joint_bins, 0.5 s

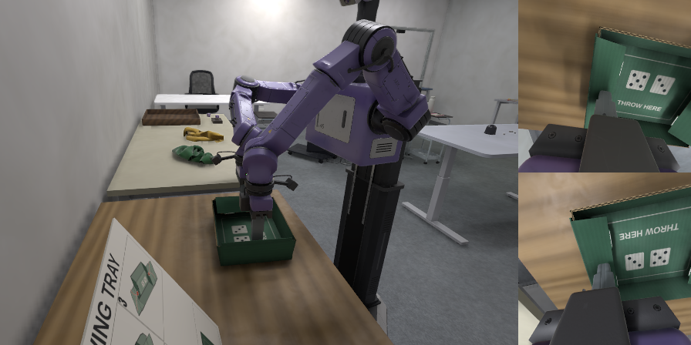R joints 97 6 71 84 73 86 63, 471 53 65, 1 0 -100, 21 98 0, 0. L joints 135 11 8 100 -12 -43 15, 512 248 65, 1 1 -100, -22 -98 -1, 0. Torso joints 707. Base. Camera 789 846 495, -39 -85 -36, -91 40 4

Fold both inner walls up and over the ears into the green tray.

125 137 126 136 126 122 129 0 120 136 126 121 127 128 120 0 128 128 128 128
